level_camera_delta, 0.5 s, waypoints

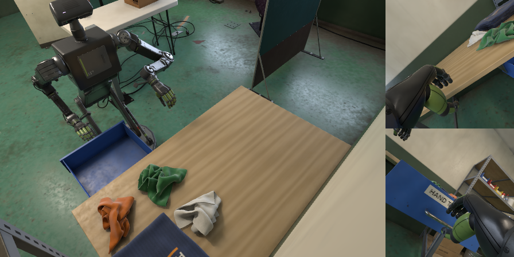R -691 1147 936, 56 59 -59, 40 -81 -43, 35, tips 15 22 124, 21 71 125, 3 72 125, -12 72 122, -28 74 110. L -192 948 1004, 30 90 -32, -61 44 66, 48, tips 15 -15 124, 21 -78 125, 4 -78 125, -13 -79 122, -28 -81 109. Base. Camera 1849, -3 76 65, 100 5 0

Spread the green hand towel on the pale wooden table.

R502411501500500500499t500500500i500501500m500500500r500500500l500500500 L501410500500500500501t500500500r500500500l500500500 B500500500
